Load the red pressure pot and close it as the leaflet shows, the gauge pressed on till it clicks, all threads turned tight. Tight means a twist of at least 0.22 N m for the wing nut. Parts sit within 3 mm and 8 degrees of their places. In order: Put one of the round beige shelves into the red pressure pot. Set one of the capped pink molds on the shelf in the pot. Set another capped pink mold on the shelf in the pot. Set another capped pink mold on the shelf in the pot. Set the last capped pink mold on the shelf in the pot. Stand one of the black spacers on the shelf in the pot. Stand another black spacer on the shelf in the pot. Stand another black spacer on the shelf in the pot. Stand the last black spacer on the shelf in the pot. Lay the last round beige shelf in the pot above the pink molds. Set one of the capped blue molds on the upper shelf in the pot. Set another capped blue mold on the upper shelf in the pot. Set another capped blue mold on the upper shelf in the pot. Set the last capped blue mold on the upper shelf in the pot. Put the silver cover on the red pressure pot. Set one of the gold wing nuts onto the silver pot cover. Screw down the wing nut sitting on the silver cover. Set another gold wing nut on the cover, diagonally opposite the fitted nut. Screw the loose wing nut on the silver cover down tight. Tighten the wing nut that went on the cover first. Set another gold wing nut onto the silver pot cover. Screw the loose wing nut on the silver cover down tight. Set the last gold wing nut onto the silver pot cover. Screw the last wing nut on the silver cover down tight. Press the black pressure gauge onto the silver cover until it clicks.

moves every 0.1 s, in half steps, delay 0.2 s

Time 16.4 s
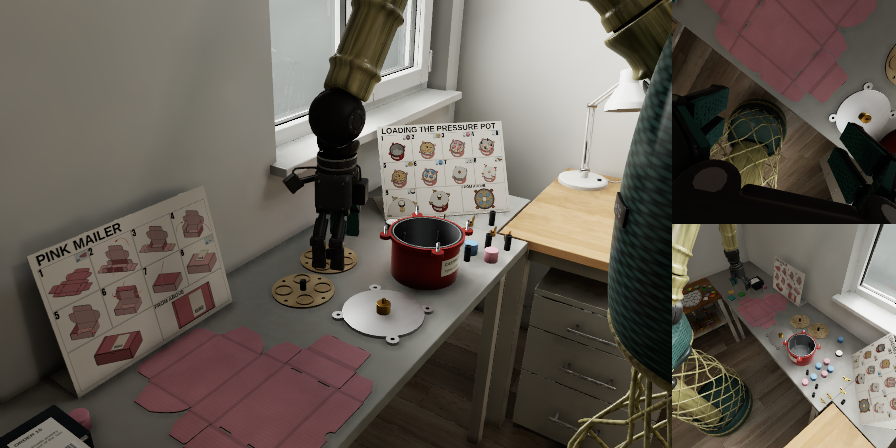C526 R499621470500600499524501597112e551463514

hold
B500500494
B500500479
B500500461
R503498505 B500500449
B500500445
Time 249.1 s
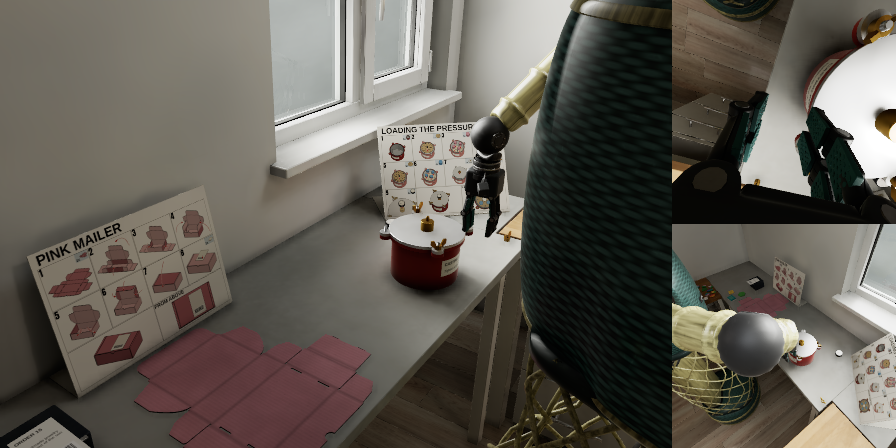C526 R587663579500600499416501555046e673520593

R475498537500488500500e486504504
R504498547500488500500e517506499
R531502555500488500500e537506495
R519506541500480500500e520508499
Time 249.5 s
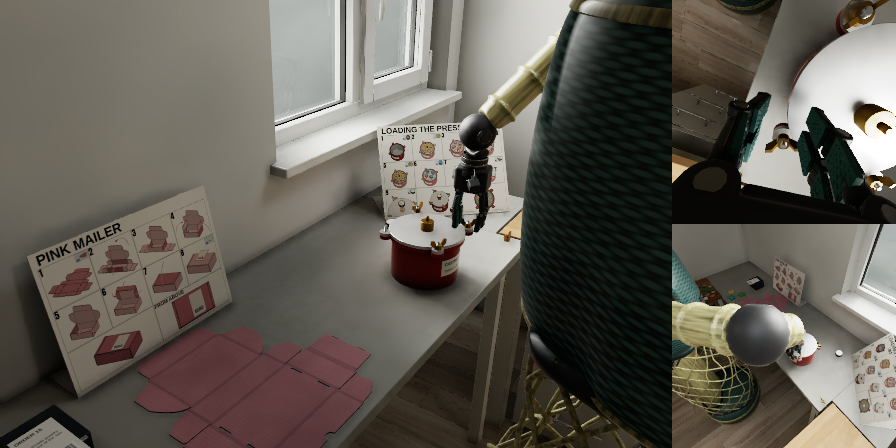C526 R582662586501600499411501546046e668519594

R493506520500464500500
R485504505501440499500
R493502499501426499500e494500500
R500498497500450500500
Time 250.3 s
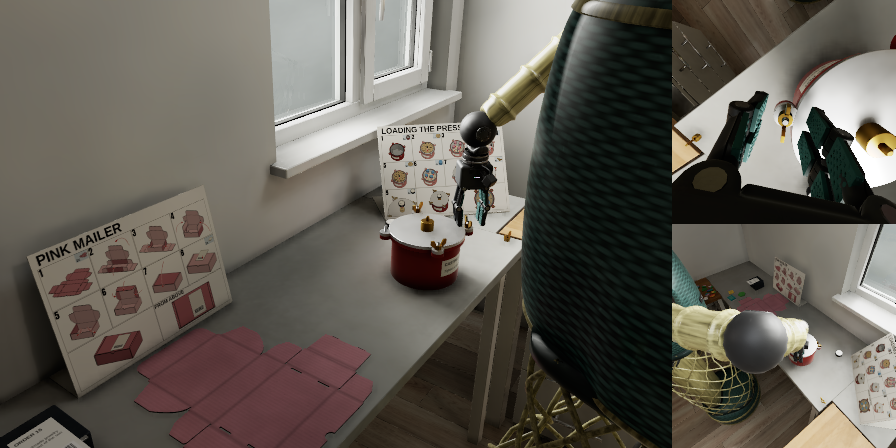C526 R585664594501600500400501496046e670521594

R497498497500500500460
R501500499500500500472
hold
hold
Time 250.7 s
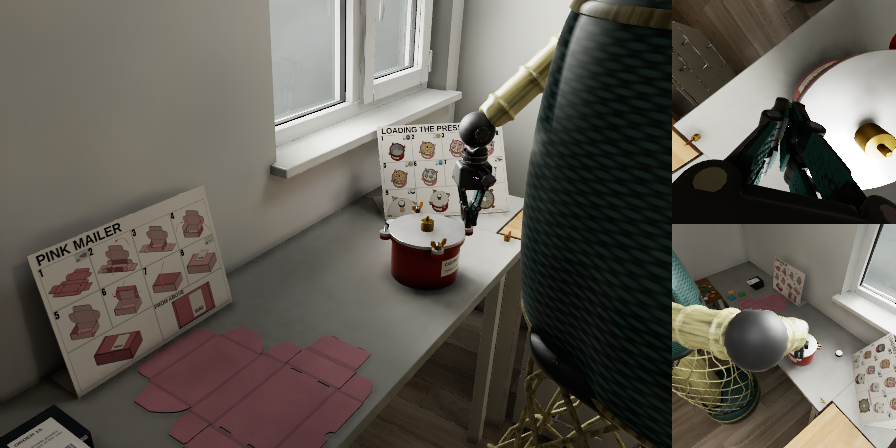C526 R584664594501600499400501496004e670521594

R500500500500508500500
R499500501500544500500
R499500501500580500500e501502501
R500500500501598501500
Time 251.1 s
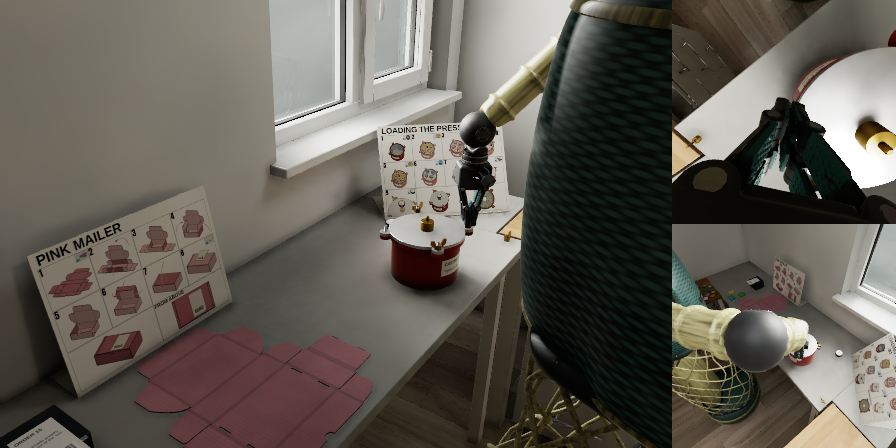C526 R584664594501600499400501502003e670521594

R500500500501604501500e506504500
R500500500500604500500
R500500500500602500500e503502500
R501500499500574500500
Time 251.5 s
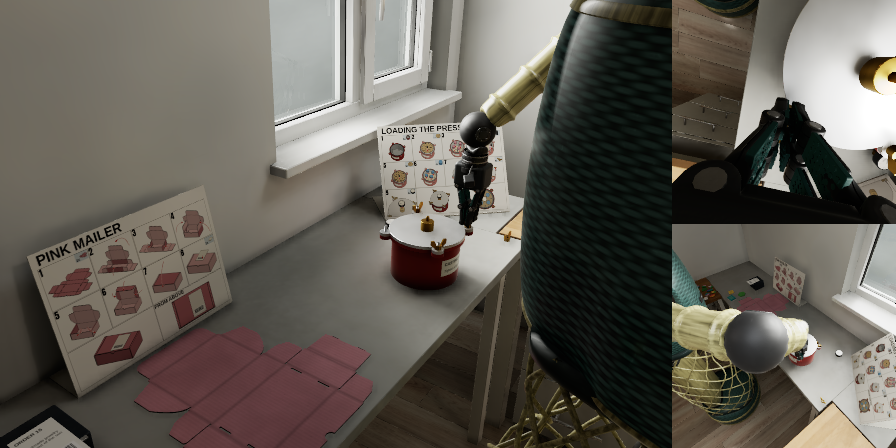C526 R584664594500600499427501568003e670521594

R501500499500532500500
R501500499500510500500
hold
hold
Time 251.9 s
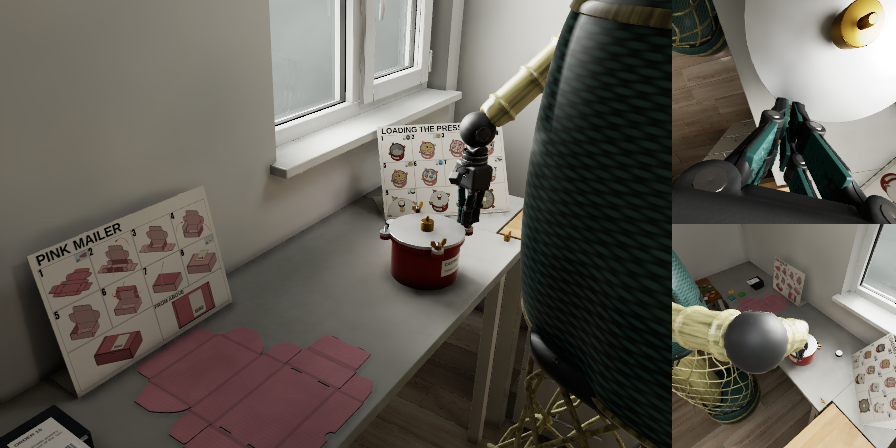C526 R584664594500600499460501592003e670521594

R501500499500514500500
R501500499500530500500e507506501
R501500499500528500500
R501500499500516500500
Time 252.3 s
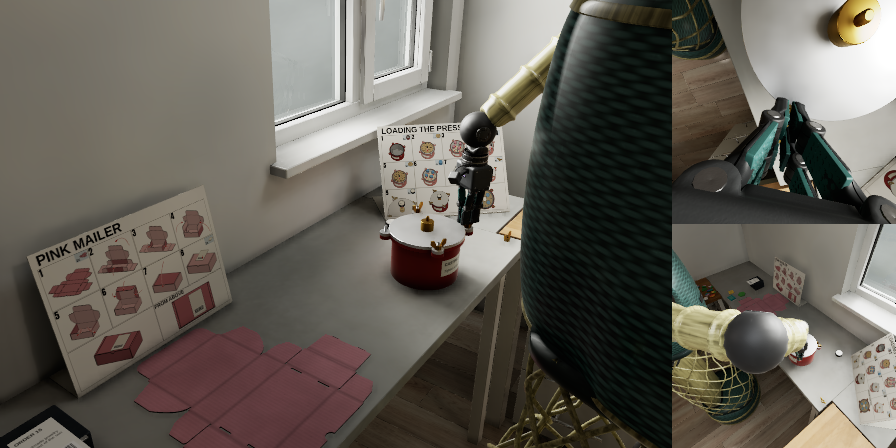C526 R584664594500600499465500594003e670521594

hold
hold
R501500499499506499510
hold
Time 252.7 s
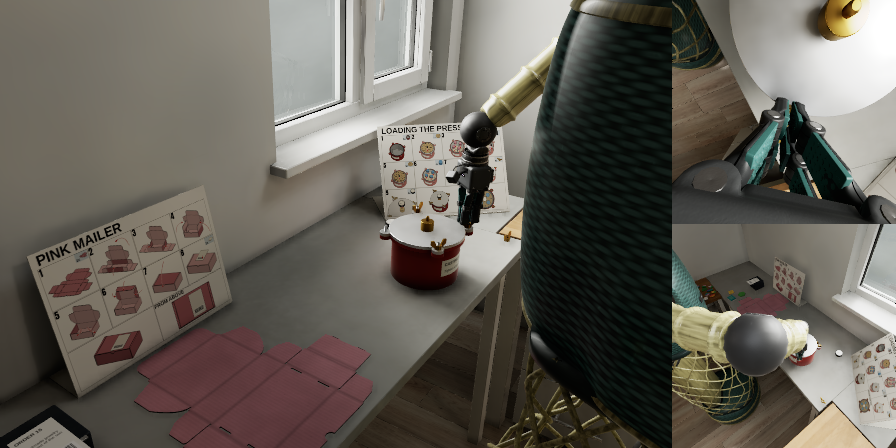C526 R584664594500600500473500596003e671522594

hold
hold
R497494500
R497480500
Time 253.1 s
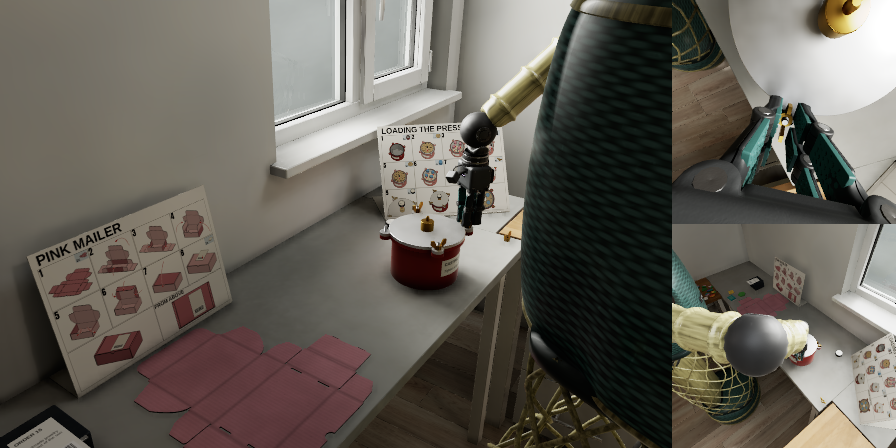C526 R584664594500600499475501597016e671522594

R501464501
R510448509500496500500
R522448523500490500528e547478483
R539478543500484500500e555500487
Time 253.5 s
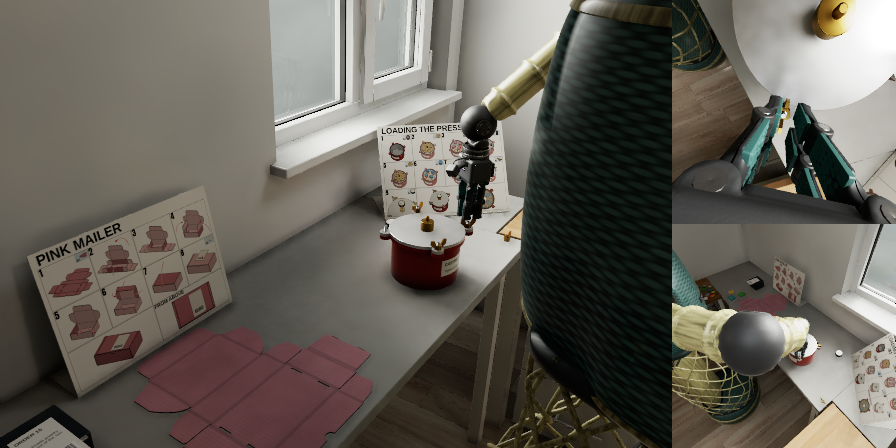C526 R585658594500600499475501597016e673519593

R554510559500480500500e553520492
R562530569500476500500e549526493
R563534573500474500500e544530493
R563534570501476499500e539532495
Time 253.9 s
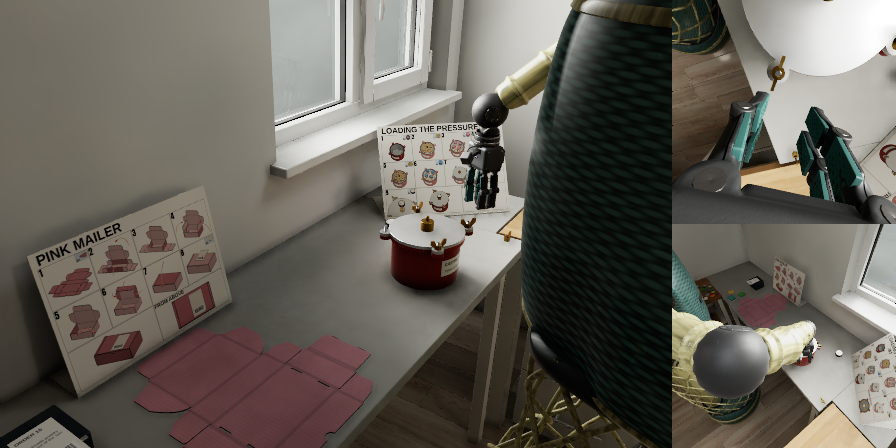C526 R594655605500600499463501593044e684518590

R563534570501476499500e537532495
R563536570500474500500e531528496
R566538570500474500500e531534496
R563536570501476499500e524534497
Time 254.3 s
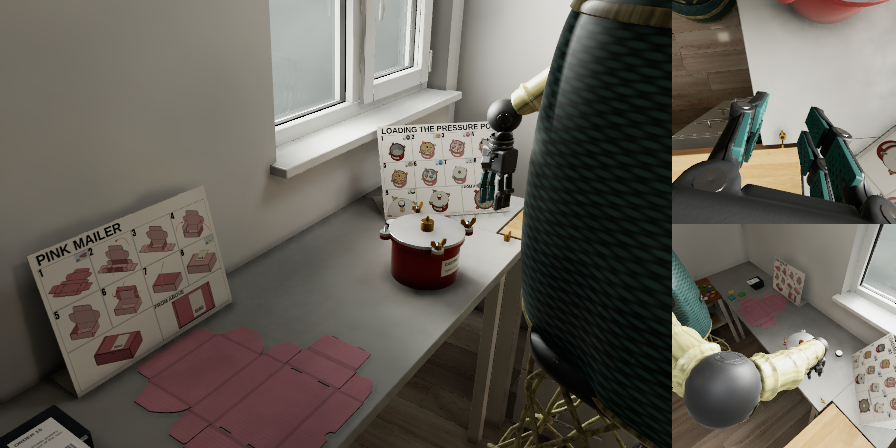C526 R608663620500600499446501584044e693525589

R559542563501476499500e517534499
R545556551503474500500e500536506
R532564537503476500500e492540509
R515550519500482500500
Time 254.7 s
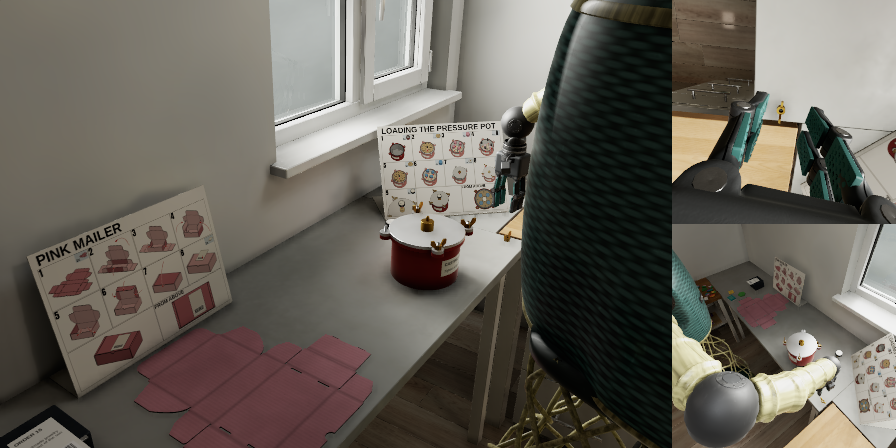C526 R622673635500600499431501572044e698533588

R505532507500490500500
R500514500
R498502496503498500500
R496498496
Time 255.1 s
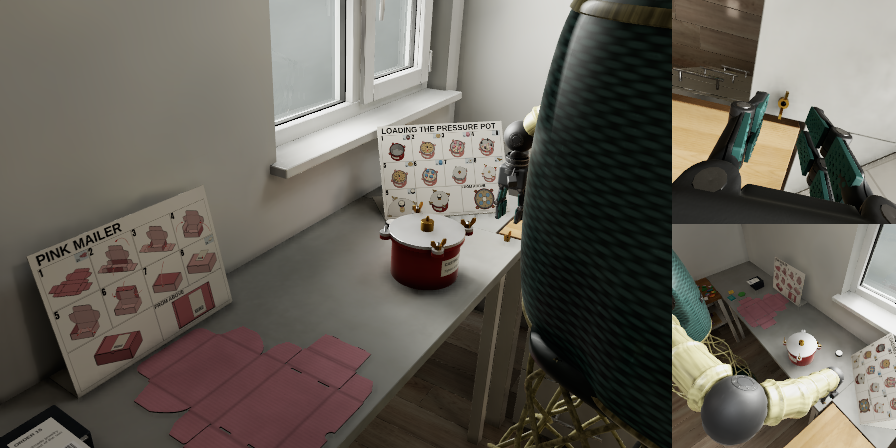C526 R625683639500600498423501564044e696540590

hold
hold
R500508500500500500476
R500520500
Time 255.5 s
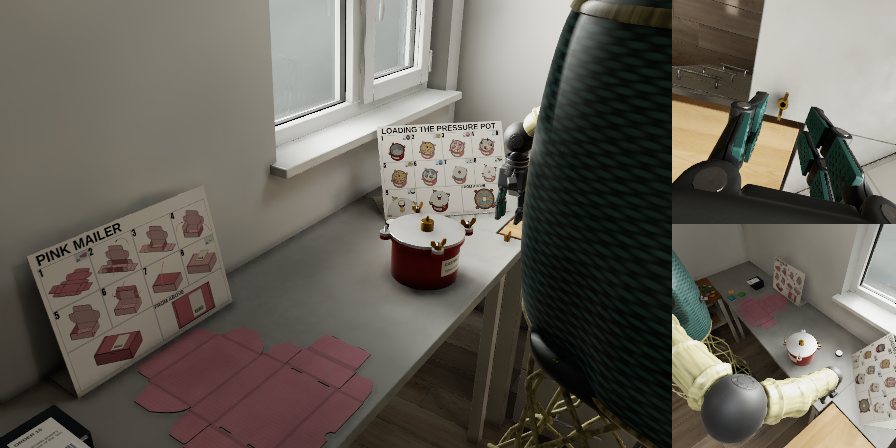C526 R625683639500600499422501563044e695540590

R503532500
R503538500
R500540500
R500538500e486524506
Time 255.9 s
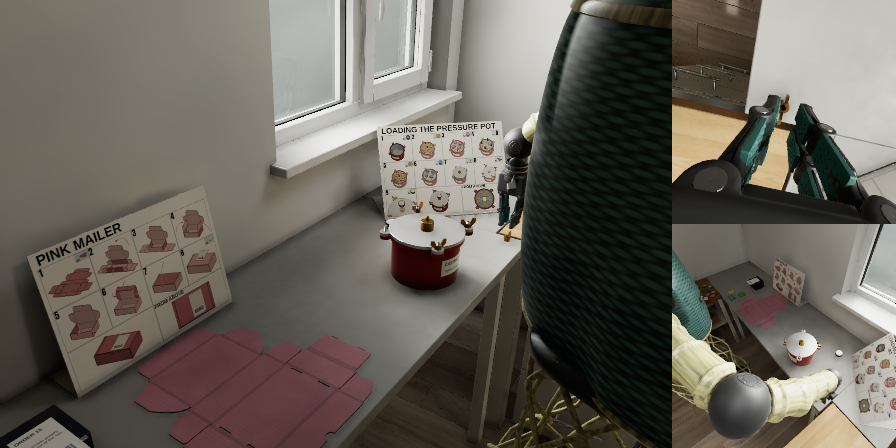C526 R625688639500600499422501563020e693542591

R499530499e490522505
R500522497e492514503
R499510499e496508502
hold
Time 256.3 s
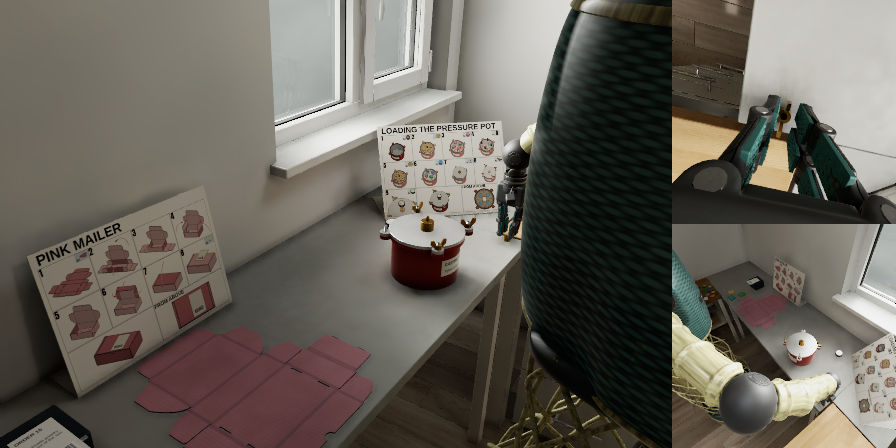C526 R625696639500600499422501563020e690547592

hold
R500500497500500500480
hold
hold
hold
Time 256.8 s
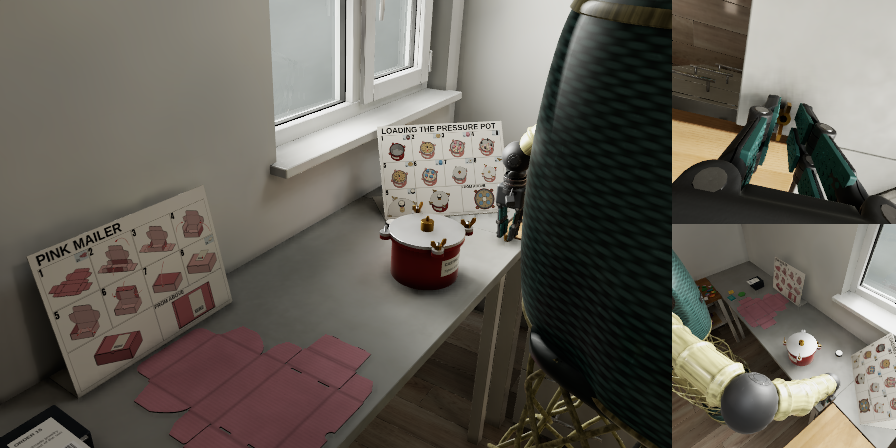C526 R625697639500600499422500563018e690548593

R500498500
hold
hold
R499498499
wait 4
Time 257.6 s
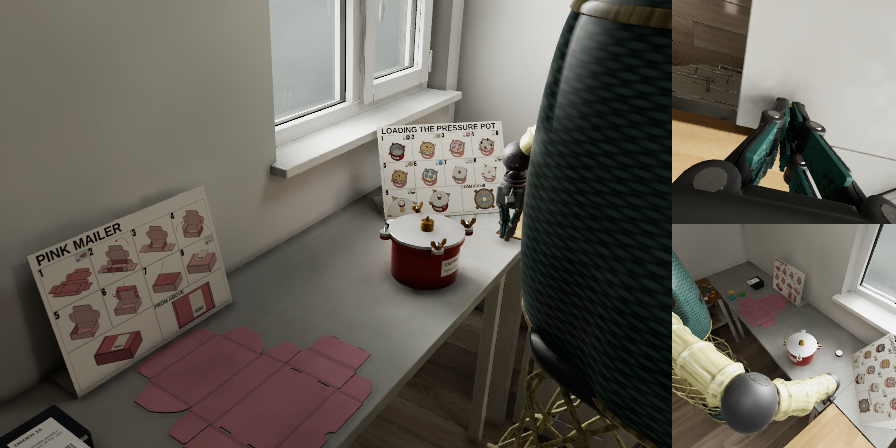C526 R625697639500600499422501563003e690548593

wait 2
R500480497
R500460497
R499430499
R496408496e537454482
R478400488e532452483
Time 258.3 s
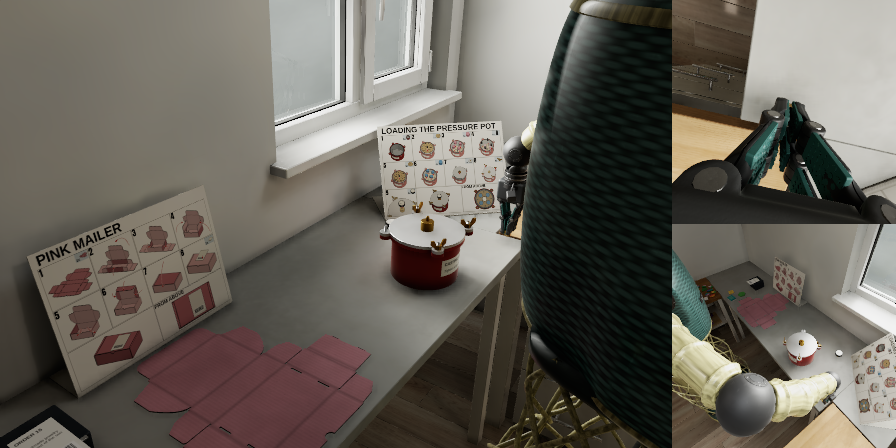C526 R626691639500600500422500563003e691545592

R458410475e508454491
R431434463e479460503
R414458455e454470512
R407472448e443476516
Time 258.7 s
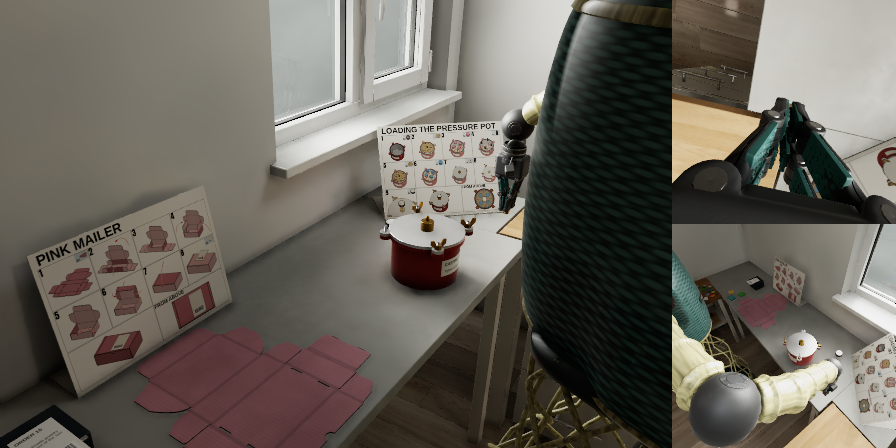C526 R619671635500600500422500563003e697534589

R407474448e441476514
R408474450e436478515
R405472450e434480513
R404474448e433484512
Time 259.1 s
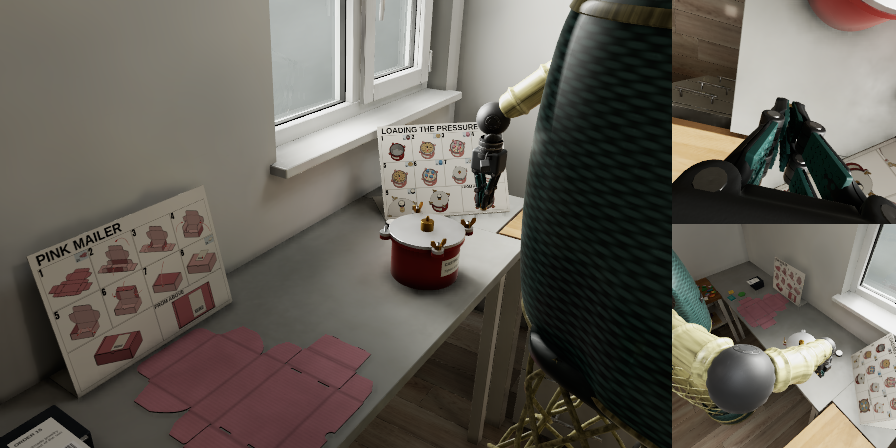C526 R599665625500600499422501563003e686528592

R404476448e427480510
R404474448e423480508
R407472448e425482505
R407474448e422482503
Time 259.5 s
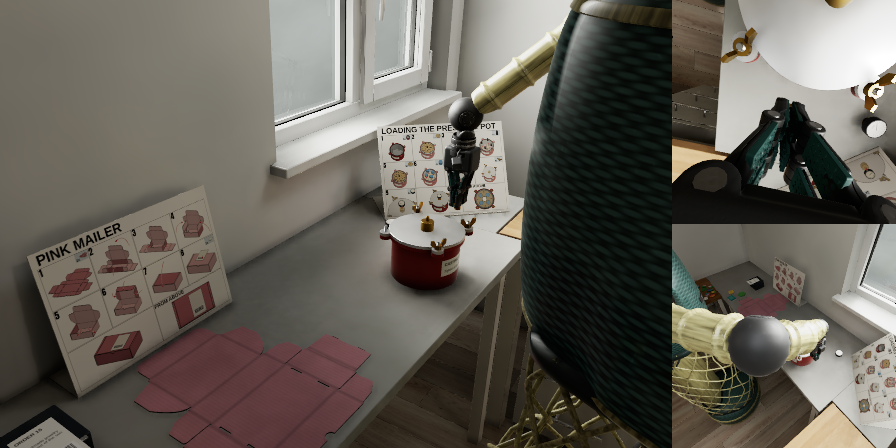C526 R578660614500600499422501563003e670524594

R407474448e424488501
R407474448e423486498
R405474447e420486496
R405474450e420488493
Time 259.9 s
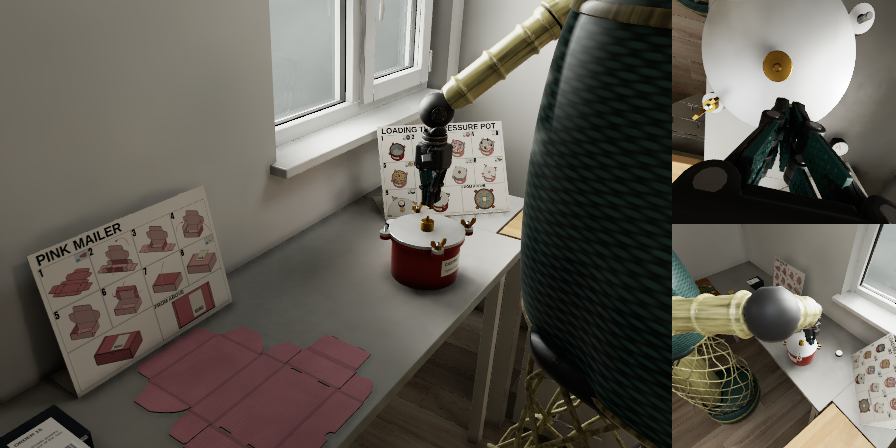C526 R558654603501600499422501563003e653520595

R408478452e422492491
R418498456e423504493
R436522464e432518495
R462536479501500501500e453524498
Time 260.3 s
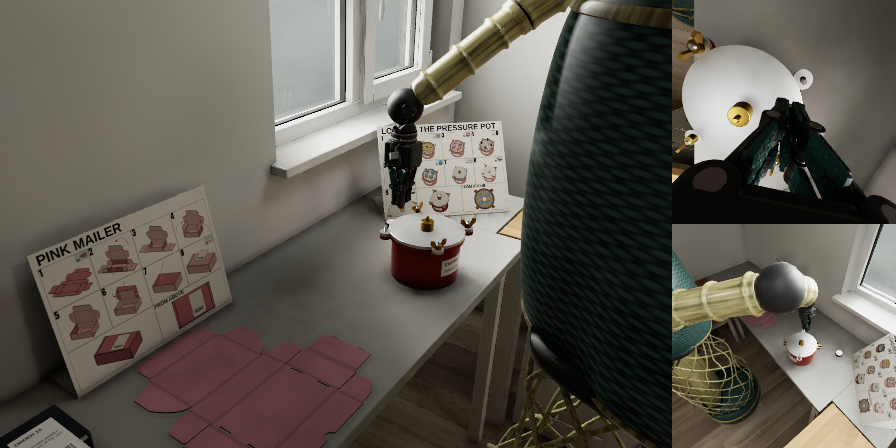C526 R537650592501600499422501563003e635517594

R484534494e477522501
R499520499
R501508499
hold
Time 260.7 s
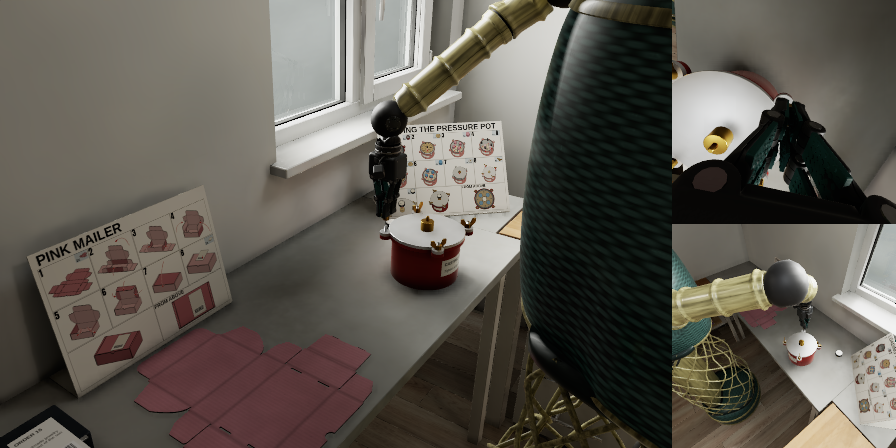C526 R530657588501600499422501563003e624521594

hold
R499506499
R500512497
R501514499
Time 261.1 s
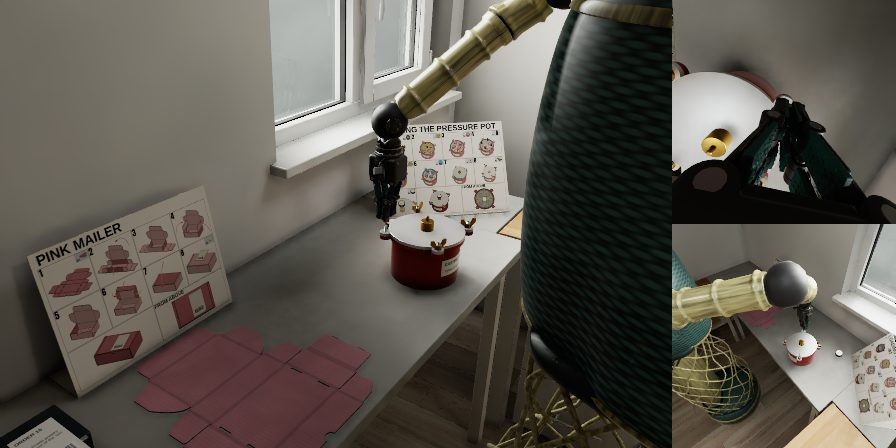C526 R530657588500600499422500563003e624522594

R501514501
R500514500
R501514499
R501514499
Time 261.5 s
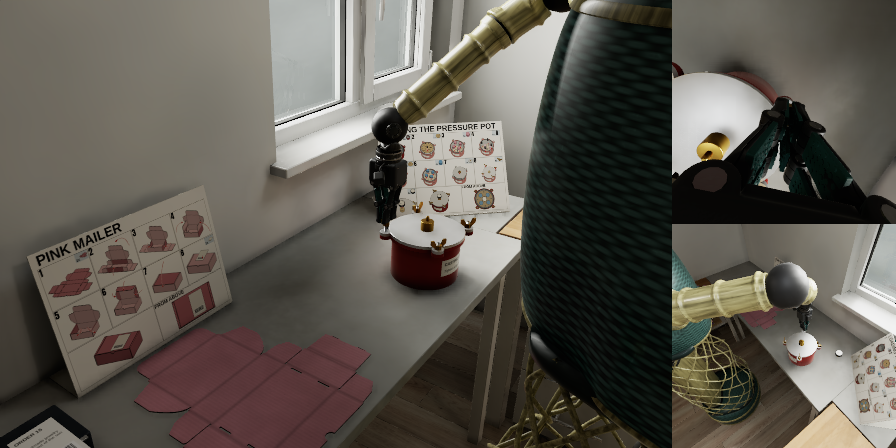C526 R530660588500600499422501563003e623524594

R500514500500504500500
R499508499500516500500
R499502499500532500500e496500499
R499502499500552500500
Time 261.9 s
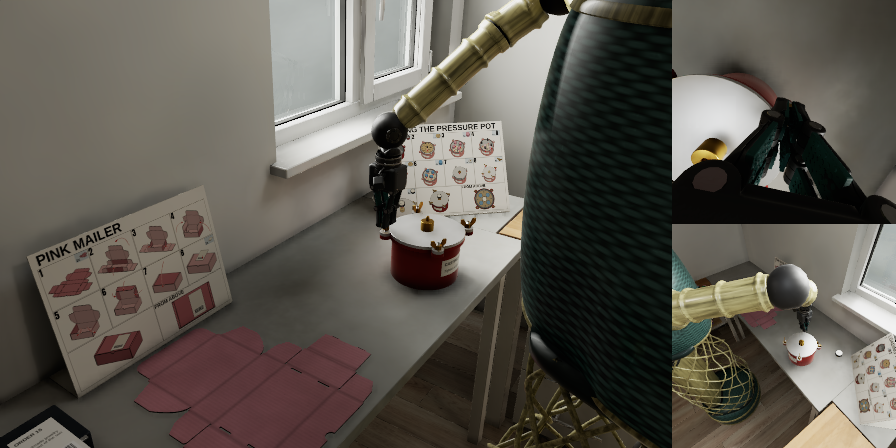C526 R530663588500600499424501565003e621525594

R499502499500562500500
R499502499500542500500e494496497
hold
hold
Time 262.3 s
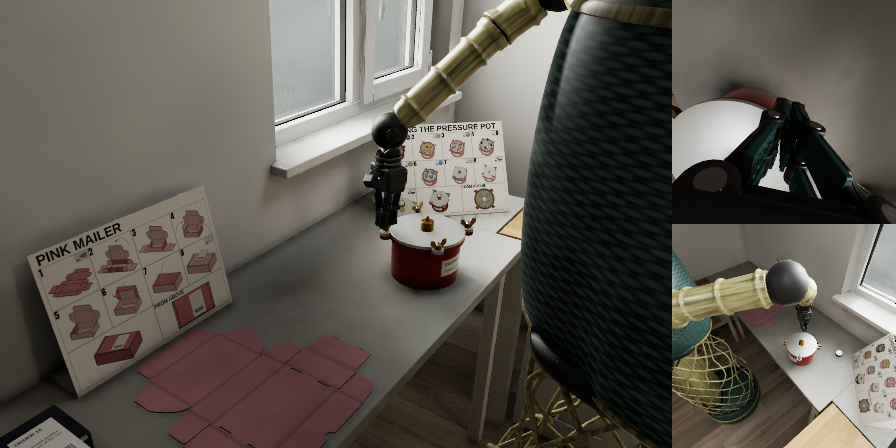C526 R530663588500600499452501588003e620523593

hold
R499502499500514500500
R499502499500532500500
R499504499500564500500e464462481
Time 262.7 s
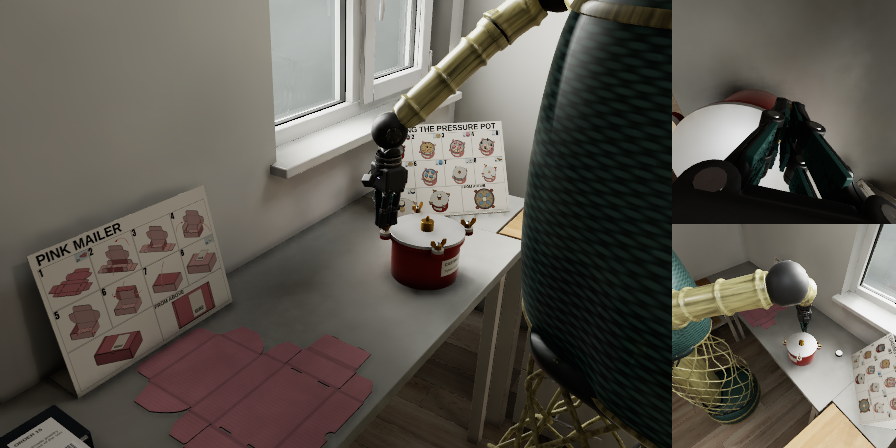C526 R530663588500600499456501590003e620523593

R499502499500592500500
R499502499501604501500
R501502499501604501500
R499502499501580501500e474478484
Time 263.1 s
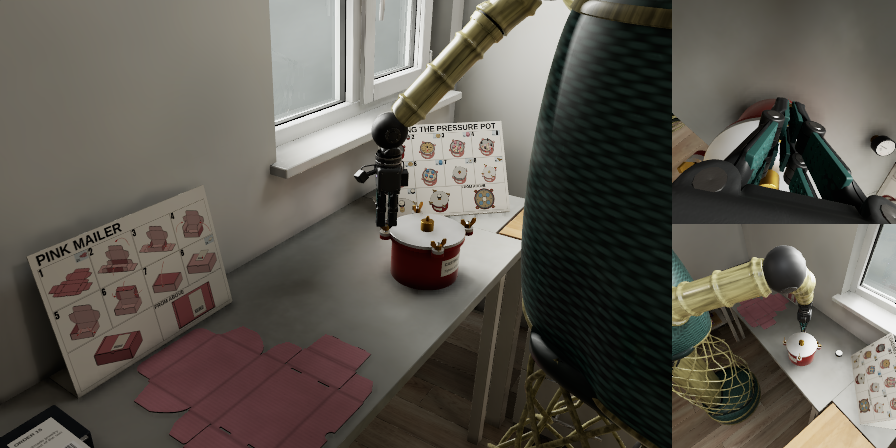C526 R530663588500600499508501600003e614517590

R499500499501550501540
R499500499499526501500
hold
hold
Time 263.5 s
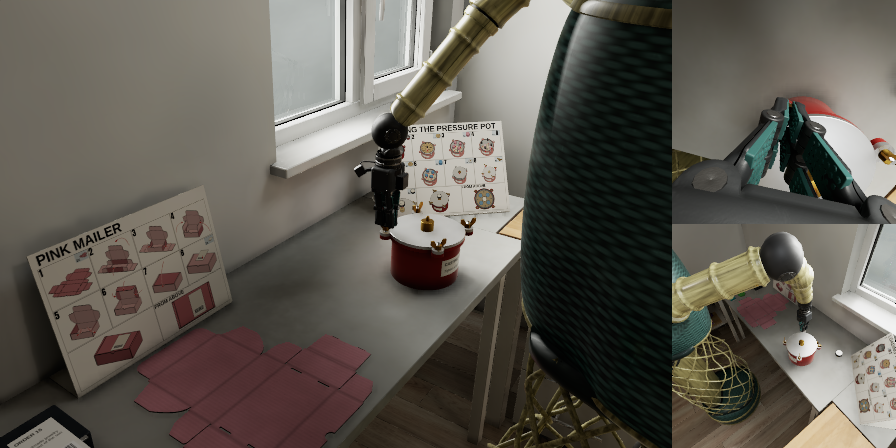C526 R530663588500600500556500583011e608512587

R499498501
R484496518501496501500
R468492539501492501500
R468492541500490500500
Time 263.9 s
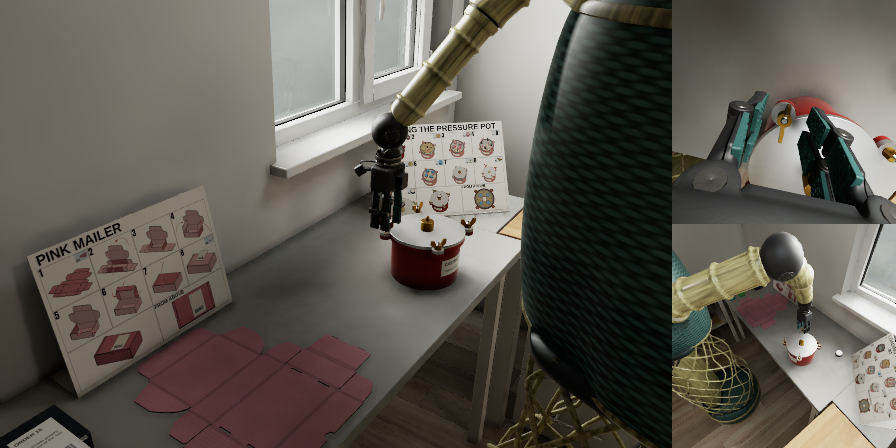C526 R530663588499600499557501582046e608512587

R482496532500488500500
R497498527500488500500
R509500529500488500500
R517500529500488500500e526514513
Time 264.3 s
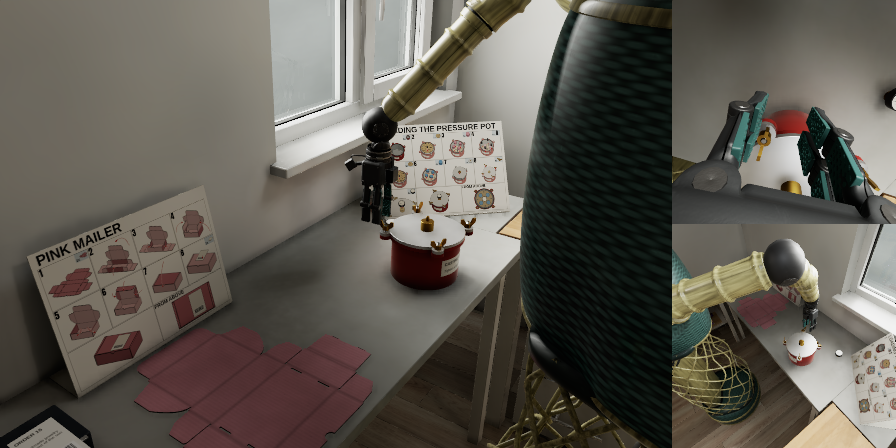C526 R524662597499600499551501586046e608516588

R524500530500488500500e532510512
R532500512500488500500e527500508
R533500487501488501500e521488503
R552498472503490500500e533478503
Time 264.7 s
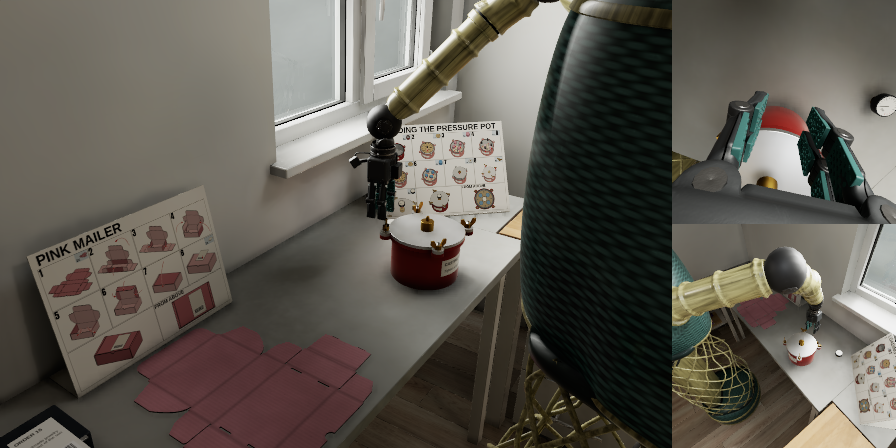C526 R529662603499600499543501590046e613518590

R575500468501490499500e545472503
R562500473500488500500
R529500477499488499500
R501502474499488499500
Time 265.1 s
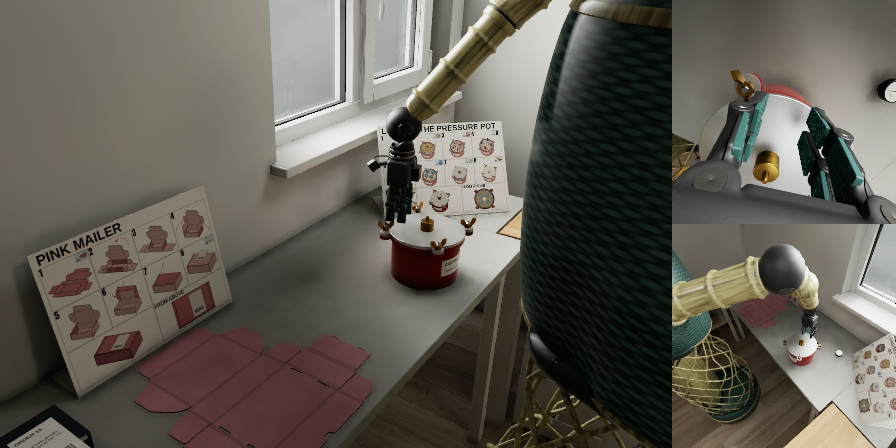C526 R541662597499600500535500594046e621514591

R487500470499488499500
R480498463500488500500
R474498463500488500500
R467500483500488500500e476510497
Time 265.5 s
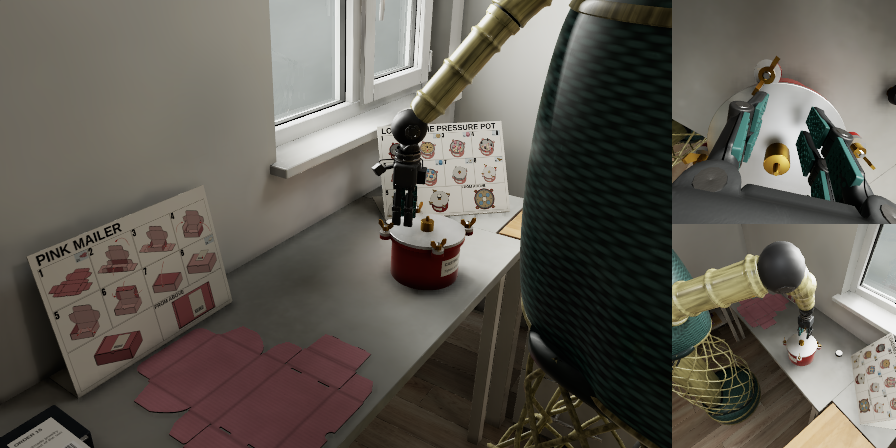C526 R542662592499600499527501596045e622512590

R458500508500490500500e482522502
R436500518500490500500e470530500
R414500514500488500500e450536496
R428500511500488500500
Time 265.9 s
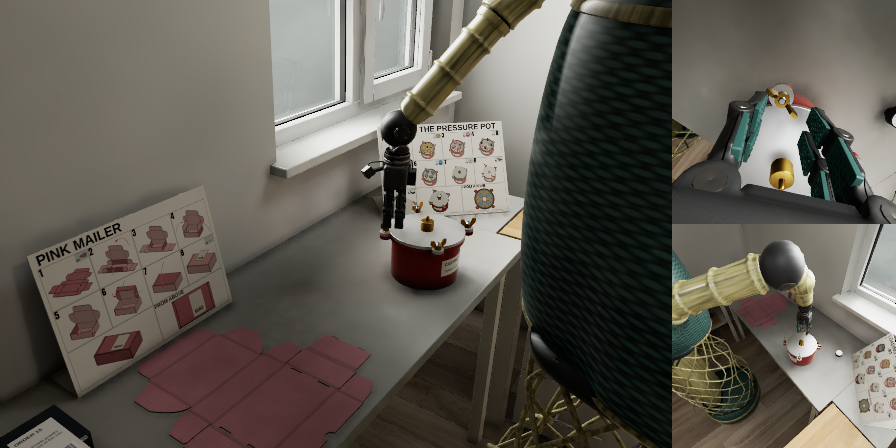C526 R534662590500600500518501598046e616513590

R460500512500490500500
R489500525501490501500
R500498533501488501500
R506500538500488500500
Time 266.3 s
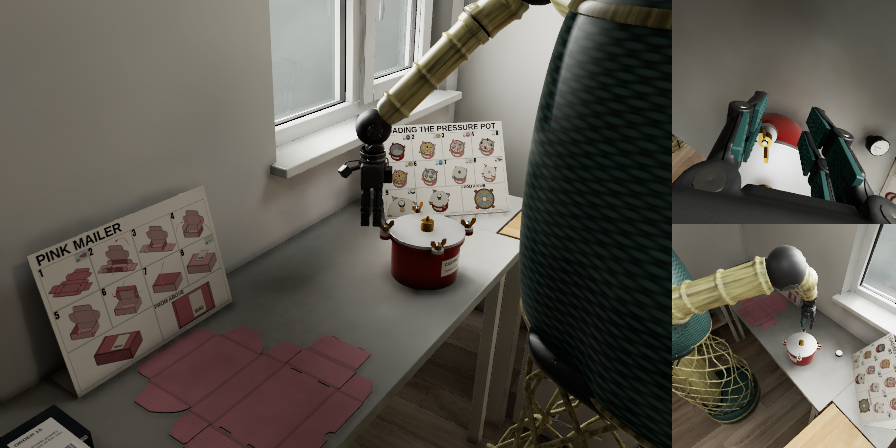C526 R521662593500600499510501600047e608520589

R509500538500490500500
R522500523500490500500e530508511
R538500502500488500500
R562500497500488500500
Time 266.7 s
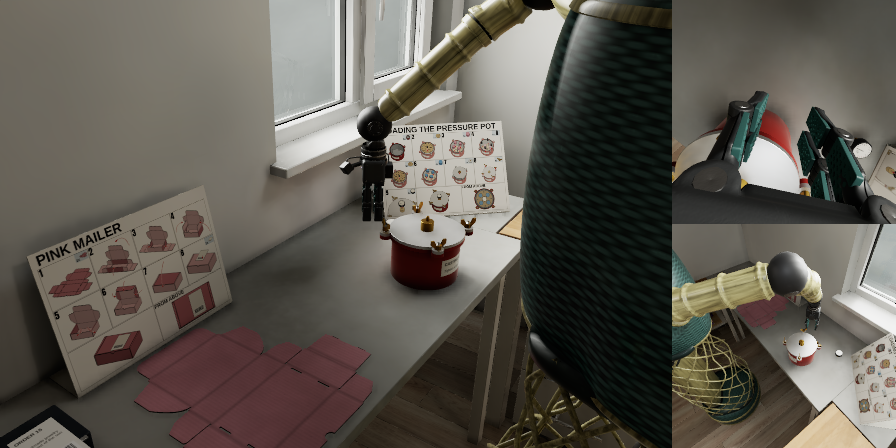C526 R522662600500600499501501600046e611522591

R581500503500488500500
R567498501500488500500e554484508
R536500492500488500500e530494505
R510500480500488500500e507498501
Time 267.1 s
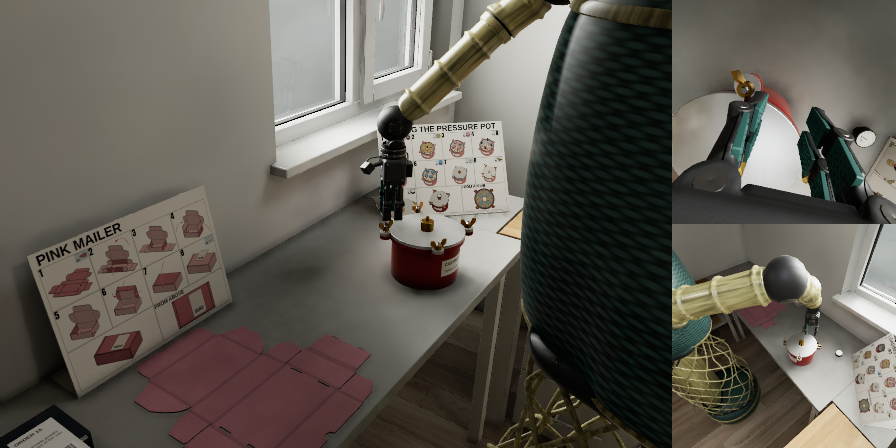C526 R536662601500600499493501600046e621520593

R501502466501488499500e497494497
R496500459501490499500e488492495
R493500456499490499500e486492495
R477500471499488499500e477500496
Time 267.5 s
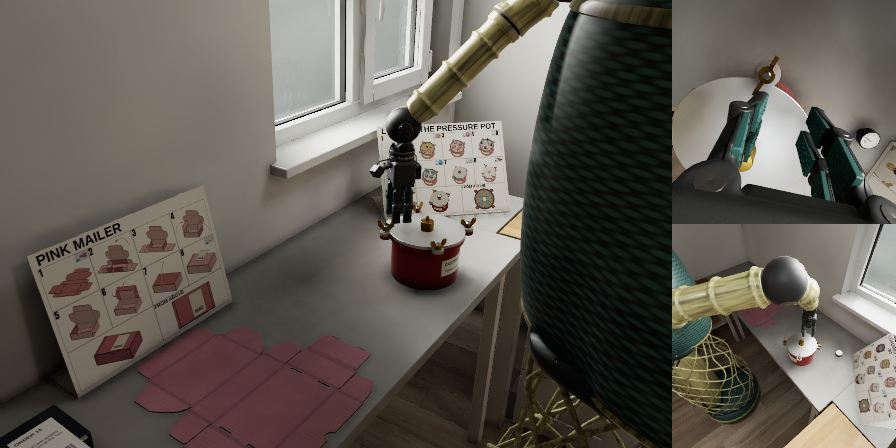C526 R539662596500600500484500599045e625518593

R460500488500488500500e471508496
R464500498500492500500
hold
R497498500
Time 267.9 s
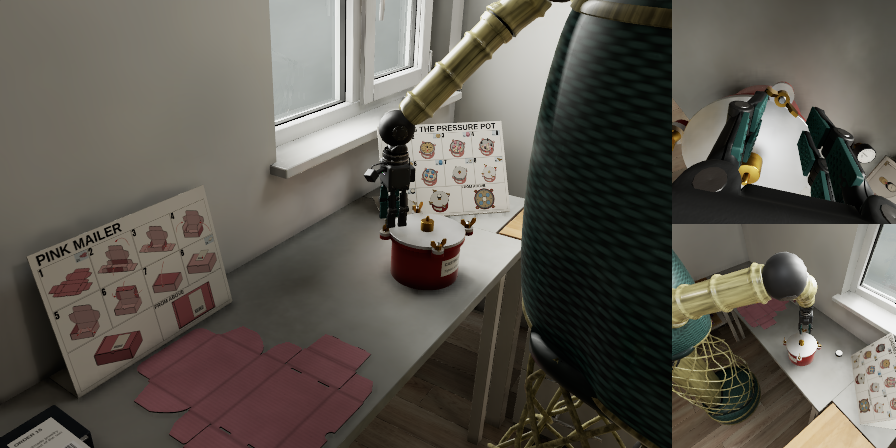C526 R534662591500600500476500597046e620518592

R500498500
hold
hold
hold
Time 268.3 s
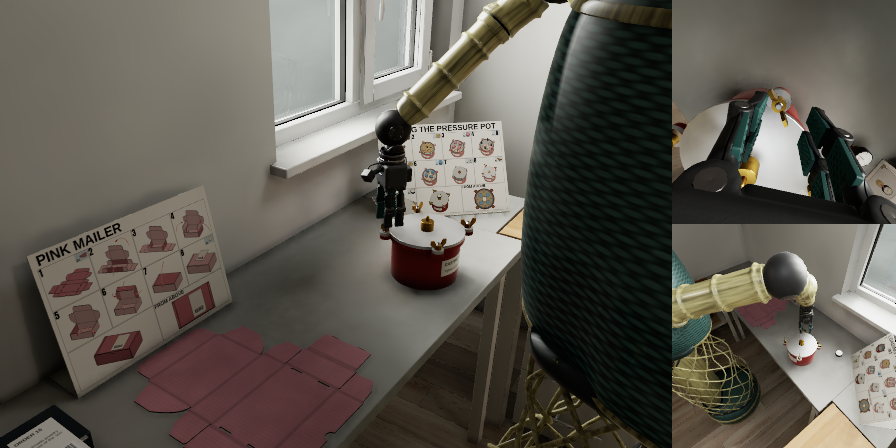C526 R533662591500600499475501597046e619519592

R499502501
hold
R499500501
R501500501
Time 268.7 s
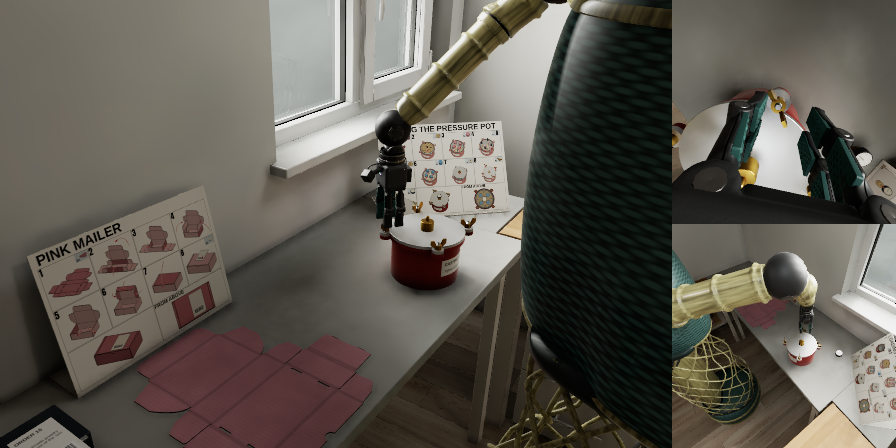C526 R533662591500600499475501597046e619519592

hold
hold
R460498485500496500500
R425498476500490500500e443516489
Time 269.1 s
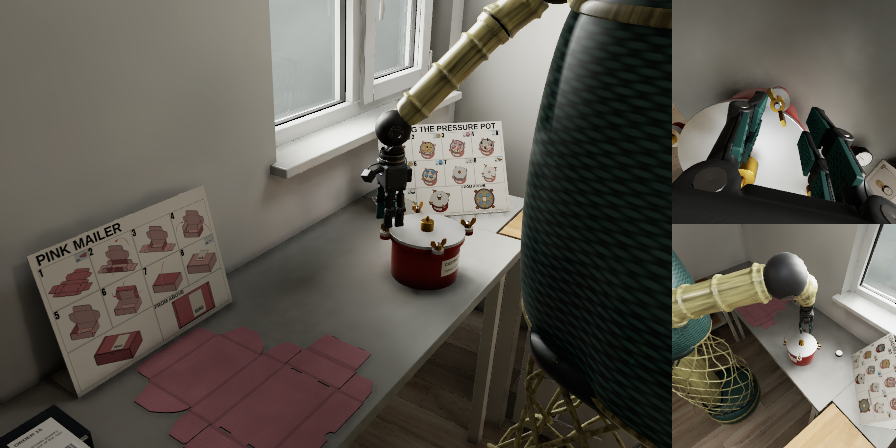C526 R533662592500600499475501597046e619519592

R431500481500488500500e456520492
R460502499500490500500
R480498517500490500500
R487498529500488500500
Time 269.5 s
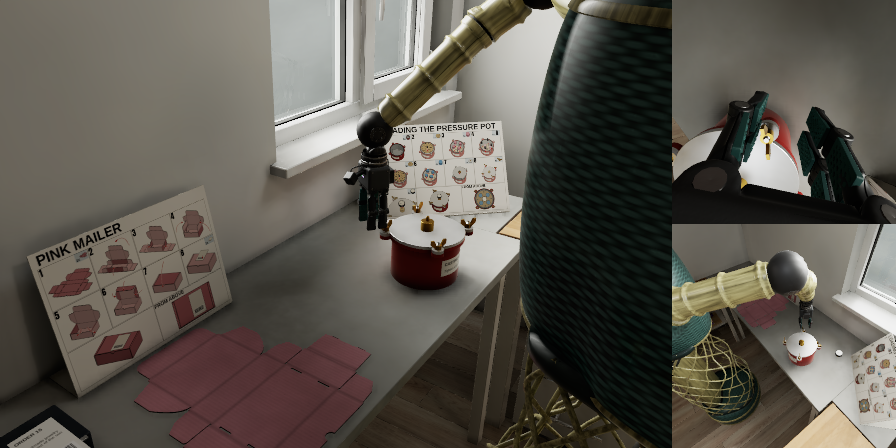C526 R521663588500600499469501595046e611522591

R489500536500488500500
R494500540501488501500
R514500529501488501500
R536500516500488500500e540502512
